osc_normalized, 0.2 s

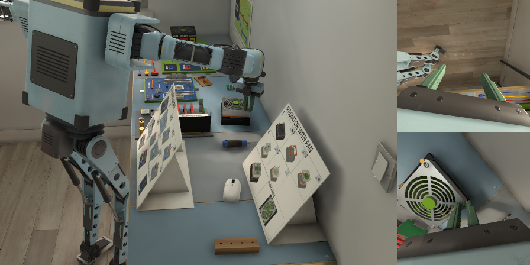R 465 -478 77, 0 0 -100, 13 -99 0, 14. L 241 419 263, 0 1 -100, 91 41 1, 82. Base. Camera -1086 -1296 1021, 70 49 -53, 58 -81 2

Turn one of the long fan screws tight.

[0.000, 0.000, 0.000, 0.000, 0.000, -0.163, 0.75, 0.000, 0.000, 0.000, 0.000, 0.000, 0.000, -0.49, 0.000, 0.000, 0.000]
